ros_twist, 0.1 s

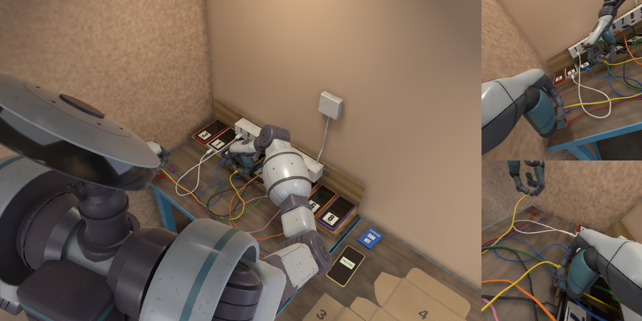R 713 85 38, -11 8 -99, 30 95 4, 0, tips 28 45 134, 27 70 137, 9 56 79. L 571 336 84, 28 -10 -96, -94 17 -29, 0, tips 24 -47 132, 28 -66 135, 9 -55 85. Base. Camera -217 -361 1177, 62 29 -72, 41 -91 -1

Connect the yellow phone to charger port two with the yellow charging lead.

right_twist: {linear: {x: -0.008, y: 0.007, z: 0.002}, angular: {x: 0.00, y: 0.00, z: 0.00}}
right_gripper: {position: 0.000}
right_thumb: {thumb_x: -0.012, thumb_y: -0.119, thumb_z: 0.050}
right_index: {index_x: -0.020, index_y: 0.131, index_z: 0.050}
right_middle: {middle_x: 0.000, middle_y: -0.010, middle_z: 0.042}
left_twist: {linear: {x: 0.050, y: -0.210, z: 0.048}, angular: {x: 0.01, y: 0.46, z: 0.08}}
left_gripper: {position: 0.000}
left_thumb: {thumb_x: 0.000, thumb_y: 0.000, thumb_z: 0.000}
left_index: {index_x: 0.000, index_y: 0.000, index_z: 0.000}
left_middle: {middle_x: 0.000, middle_y: 0.000, middle_z: 0.000}
cmd_vel: {linear: {x: 0.004, y: 0.000}, angular: {z: -0.01}}
